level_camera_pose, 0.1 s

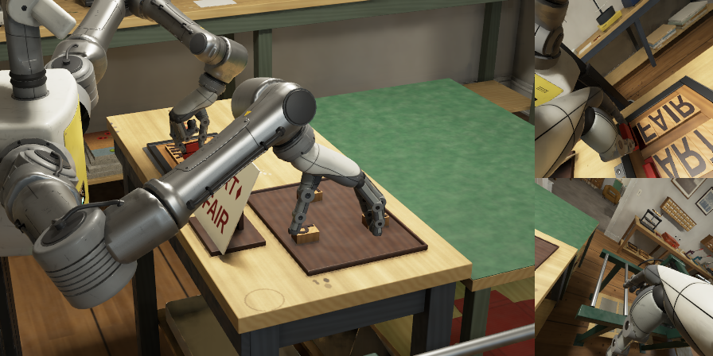R 99 661 1206, 0 100 0, 100 0 9, 104, tips 9 -10 133, 25 112 135, 7 113 135, -11 113 131. L -185 849 1938, 8 100 3, 92 -8 37, 14, tips 15 -29 134, 16 -70 135, 7 -48 68, -11 -47 60. Base. Camera 928, 0 44 90, 100 0 0
R525665551500600500600500509104t500500500i500500500m500500500r500500500 L454712734508600503592492537014t500500500i500500500m500500500r500500500 B500500500

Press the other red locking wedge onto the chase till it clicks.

L453715735507600503592492538001t504463485i507534485r500501500
